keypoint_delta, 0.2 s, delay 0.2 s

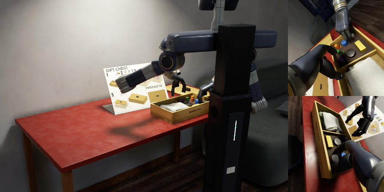R 394 635 1814, -5 100 -1, -100 -5 1, 26, tips 16 24 125, 24 64 126, 7 65 125, -10 42 56, -22 42 51. L 221 575 1819, 5 100 4, -77 6 -63, 82, tips 15 2 124, 24 -95 125, 7 -95 125, -10 -40 66, -21 -39 59. Base. Camera 1452, 0 31 95, 100 0 0

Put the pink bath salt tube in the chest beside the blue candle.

R499464501512500500487499500t500491500i499510500m500510500r500500501l501499502 L431500476497500496504500502t500501500i500500500m500500500r500500500l500500500 B500500500
